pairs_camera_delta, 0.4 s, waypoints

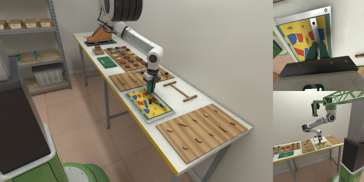R 88 -4 968, -5 82 57, 87 -24 42, 14. Base. Camera 1450, 5 -82 -57

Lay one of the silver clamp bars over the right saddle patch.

position x=+0 y=+9 z=+4 rotation rx=-0.1 ry=+0.0 rz=+0.0 grip=-14 | base forward=+0 left=+0 turn_left=+0.0
